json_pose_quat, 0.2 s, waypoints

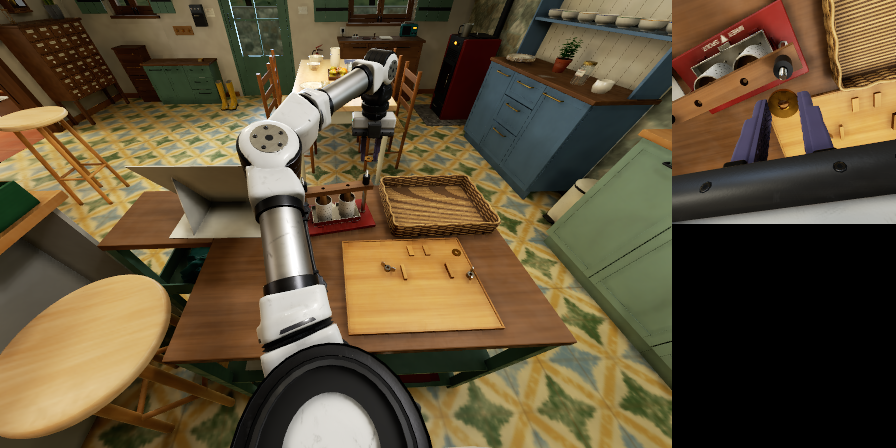R 854 -129 256, -1 0 -100, -5 -100 0, 26. Base. Camera 250 -4 609, 68 -3 -73, -4 -100 0
{"arm": {"position": [0.854, -0.129, 0.256], "rotation": [0.001, -1.000, 0.025, 0.003], "gripper": 0.026}, "base": [0.000, 0.000, 0.000]}

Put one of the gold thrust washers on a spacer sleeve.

{"arm": {"position": [0.863, -0.131, 0.240], "rotation": [0.003, -1.000, 0.029, 0.000], "gripper": 0.000}, "base": [-0.001, 0.000, 0.000]}
